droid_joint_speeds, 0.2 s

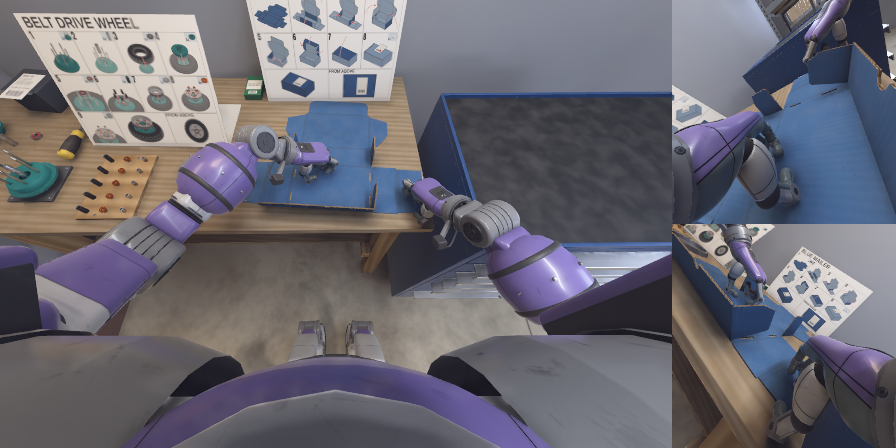R joints -3 41 -13 117 30 -38 4, 375 -201 4, 22 9 -97, 88 40 24, 28, tips 17 17 107, 16 76 107, 6 43 74, -10 40 66. L joints 41 25 -42 82 65 -53 -42, 475 41 0, 7 -13 -99, -41 90 -15, 13, tips 19 -27 104, 18 -65 108, 6 -44 74, -10 -40 66. Torso joints 523. Base. Head 0 66. Camera 79 0 536, 41 0 -91, 0 -100 0

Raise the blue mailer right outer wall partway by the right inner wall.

[-0.12, 0.05, 0.06, 0.04, 0.06, 0.29, -0.05, 0.72, -0.002, 0.003, 0.005, 0.000, 0.000, 0.000, 0.000, 0.000, 0.000, 0.000, 0.000, 0.000, -0.01, 0.01, 0.00, 0.01, 0.00, 0.00, 0.01, 0.85, 0.000, 0.000, 0.000, 0.000, 0.000, 0.000, 0.000, 0.000, 0.000, 0.000, 0.000, 0.000, 0.000, 0.000, 0.000, 0.00, 0.00, 0.00]
